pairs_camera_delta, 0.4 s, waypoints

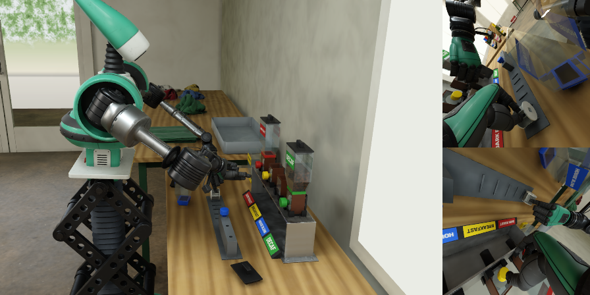R 93 116 1578, 95 19 26, -29 22 93, 28, tips 14 17 124, 15 77 125, 7 44 74, -10 40 66, -21 39 60. L -25 178 1743, 20 95 25, -14 -22 97, 0, tips 15 -39 125, 16 -52 126, 6 -44 74, -10 -40 66, -21 -39 60. Base. Camera 1484, 2 -95 -30

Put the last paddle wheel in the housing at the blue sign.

R: position x=-40 y=+14 z=-29 rotation rx=-5.2 ry=-7.2 rz=+16.4 grip=-1 thumb thumb_x=+0 thumb_y=-1 thumb_z=+0 index index_x=+0 index_y=+0 index_z=+0 middle middle_x=+0 middle_y=+0 middle_z=+0 ring ring_x=+0 ring_y=+0 ring_z=+0 little little_x=+1 little_y=+0 little_z=-1 | L: position x=+2 y=-13 z=-5 thumb thumb_x=+1 thumb_y=-7 thumb_z=-2 index index_x=+2 index_y=+8 index_z=-3 middle middle_x=+0 middle_y=+0 middle_z=-6 ring ring_x=+0 ring_y=+0 ring_z=-5 little little_x=+1 little_y=+0 little_z=-3 | base forward=+0 left=+0 turn_left=+0.0
